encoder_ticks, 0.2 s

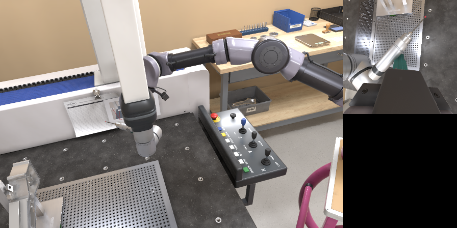R joints -11 58 19 45 -9 70 -47, 996 254 1140, 15 50 -85, 68 -68 -27, 0. Camera 437 797 1752, 46 -66 -59, -85 -51 -9
1928,2712,2263,2557,1947,2849,1519,0

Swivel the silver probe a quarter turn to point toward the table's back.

1901,2730,2279,2541,1987,2749,1567,0
